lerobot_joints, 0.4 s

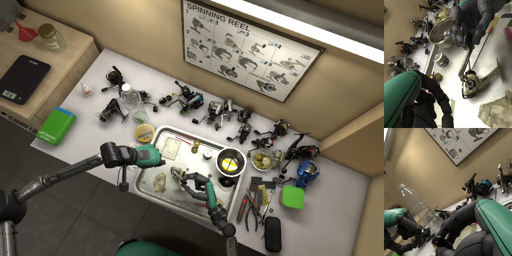R joints 19 26 -25 98 113 -28 -5, 529 -7 112, -1 100 -8, 98 3 18, 7, tips 17 36 123, 25 59 125, 8 57 124, -10 43 56, -22 42 51. L joints 82 53 -76 101 86 -55 -11, 548 128 105, 0 0 -100, -57 82 0, 0, tips 18 -39 104, 20 -52 107, 7 -44 64, -10 -42 58, -21 -41 52. Torso joints 199. Base. Camera 399 -78 1039, 34 12 -93, 35 -94 0
{"right_j1.pos": 19.3, "right_j2.pos": 26.1, "right_j3.pos": -25.1, "right_j4.pos": 98.4, "right_j5.pos": 113.2, "right_j6.pos": -28.0, "right_j7.pos": -5.1, "right_grip.pos": 7, "right_thumb_x.pos": 17.0, "right_thumb_y.pos": 36.2, "right_thumb_z.pos": 123.5, "right_index_x.pos": 25.2, "right_index_y.pos": 58.9, "right_index_z.pos": 125.4, "right_middle_x.pos": 8.5, "right_middle_y.pos": 57.2, "right_middle_z.pos": 124.1, "right_ring_x.pos": -10.2, "right_ring_y.pos": 42.6, "right_ring_z.pos": 56.0, "right_little_x.pos": -22.0, "right_little_y.pos": 41.9, "right_little_z.pos": 50.6, "left_j1.pos": 82.2, "left_j2.pos": 53.4, "left_j3.pos": -76.0, "left_j4.pos": 101.0, "left_j5.pos": 85.8, "left_j6.pos": -54.6, "left_j7.pos": -11.2, "left_grip.pos": 0, "left_thumb_x.pos": 17.6, "left_thumb_y.pos": -38.5, "left_thumb_z.pos": 104.5, "left_index_x.pos": 20.2, "left_index_y.pos": -52.4, "left_index_z.pos": 106.7, "left_middle_x.pos": 6.5, "left_middle_y.pos": -44.2, "left_middle_z.pos": 64.4, "left_ring_x.pos": -9.8, "left_ring_y.pos": -41.9, "left_ring_z.pos": 57.7, "left_little_x.pos": -21.4, "left_little_y.pos": -40.8, "left_little_z.pos": 52.3, "t1.pos": 199.4, "forward.pos": 0.0, "left.pos": 0.0, "turn_left.pos": 0.0}

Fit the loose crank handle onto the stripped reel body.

{"right_j1.pos": 18.7, "right_j2.pos": 25.1, "right_j3.pos": -24.3, "right_j4.pos": 97.7, "right_j5.pos": 113.5, "right_j6.pos": -29.0, "right_j7.pos": -7.7, "right_grip.pos": 0, "right_thumb_x.pos": 21.6, "right_thumb_y.pos": 69.8, "right_thumb_z.pos": 105.7, "right_index_x.pos": 21.3, "right_index_y.pos": 42.8, "right_index_z.pos": 119.4, "right_middle_x.pos": 4.5, "right_middle_y.pos": 40.2, "right_middle_z.pos": 115.1, "right_ring_x.pos": -10.3, "right_ring_y.pos": 42.8, "right_ring_z.pos": 56.0, "right_little_x.pos": -21.5, "right_little_y.pos": 41.5, "right_little_z.pos": 50.9, "left_j1.pos": 82.2, "left_j2.pos": 53.4, "left_j3.pos": -76.0, "left_j4.pos": 101.0, "left_j5.pos": 85.8, "left_j6.pos": -54.6, "left_j7.pos": -11.2, "left_grip.pos": 0, "left_thumb_x.pos": 19.2, "left_thumb_y.pos": -50.7, "left_thumb_z.pos": 98.4, "left_index_x.pos": 22.6, "left_index_y.pos": -41.5, "left_index_z.pos": 100.4, "left_middle_x.pos": 6.6, "left_middle_y.pos": -43.8, "left_middle_z.pos": 63.1, "left_ring_x.pos": -9.8, "left_ring_y.pos": -42.8, "left_ring_z.pos": 56.9, "left_little_x.pos": -21.3, "left_little_y.pos": -41.7, "left_little_z.pos": 51.2, "t1.pos": 199.4, "forward.pos": 0.0, "left.pos": 0.0, "turn_left.pos": 0.0}
